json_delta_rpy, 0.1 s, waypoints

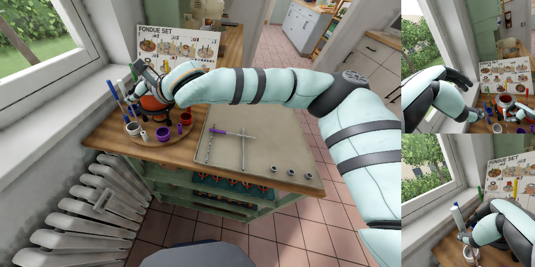R 527 147 210, -5 87 -50, 100 5 -1, 1, tips 12 30 104, 13 50 105, 5 37 53. L 396 226 486, 36 -42 -83, -92 -33 -23, 45, tips 12 -10 104, 20 -67 105, 6 -68 105. Base. Head -6 36. Camera 198 -8 426, 64 -9 -76, -11 -99 3

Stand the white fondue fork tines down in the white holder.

{"right": {"position": {"x": -0.6, "y": 0.4, "z": -7.4}, "grip": 0.00, "thumb": {"thumb_x": 1.1, "thumb_y": 13.0, "thumb_z": -4.7}, "index": {"index_x": 1.9, "index_y": -12.5, "index_z": -4.8}, "middle": {"middle_x": -0.1, "middle_y": 0.0, "middle_z": -0.1}}, "left": {"position": {"x": -0.7, "y": -0.7, "z": 0.4}, "rotation": {"roll": -0.1, "pitch": 0.2, "yaw": -0.5}, "grip": 0.56, "thumb": {"thumb_x": 0.0, "thumb_y": -0.1, "thumb_z": 0.0}, "index": {"index_x": -0.3, "index_y": 0.0, "index_z": 0.0}}, "base": {"forward": -0.1, "left": 0.0, "turn_left": 0.0}, "head": {"pan": 0.3, "tilt": 0.5}}
